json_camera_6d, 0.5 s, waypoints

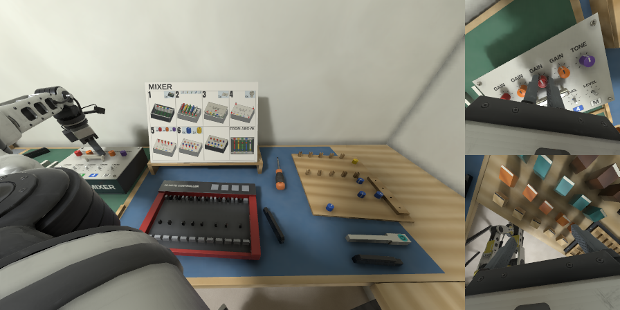R 474 261 3, 0 80 61, 77 39 -51, 110. L -514 -14 601, 7 74 67, 77 39 -51, 18. Base. Head 40 37. Camera 457, 0 -80 -60
{"right": {"position": [0.474, 0.261, 0.003], "rotation": [0.644, -0.463, 0.609, 0.765, 0.389, -0.512], "gripper": 0.110}, "left": {"position": [-0.514, -0.014, 0.601], "rotation": [0.638, -0.546, 0.543, 0.767, 0.391, -0.508], "gripper": 0.018}, "base": [0.000, 0.000, 0.000], "head": [0.699, 0.650]}

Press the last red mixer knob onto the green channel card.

{"right": {"position": [0.473, 0.259, 0.004], "rotation": [0.644, -0.462, 0.610, 0.765, 0.387, -0.514], "gripper": 0.110}, "left": {"position": [-0.514, -0.006, 0.606], "rotation": [0.638, -0.540, 0.548, 0.767, 0.386, -0.512], "gripper": 0.000}, "base": [0.000, 0.000, 0.000], "head": [0.699, 0.650]}
